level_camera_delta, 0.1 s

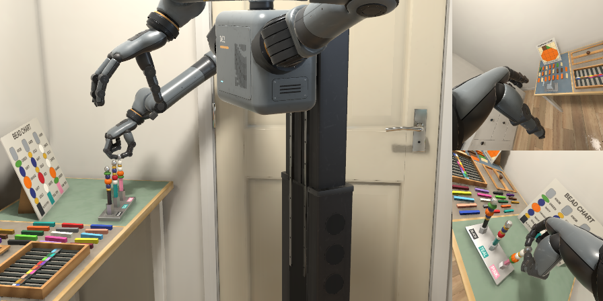R -366 486 1934, -5 100 -4, -93 -6 -37, 4, tips 17 31 107, 25 58 108, 6 45 63, -14 43 56. L -191 168 1156, -6 100 -1, 92 6 38, 96, tips 17 13 122, 29 -106 123, 6 -107 125, -18 -107 121. Base. Camera 639, -1 23 97, 100 2 0

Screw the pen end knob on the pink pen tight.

R500501500500516500496t502504499i500496499m500500500r500500500 L499500500 B500500500
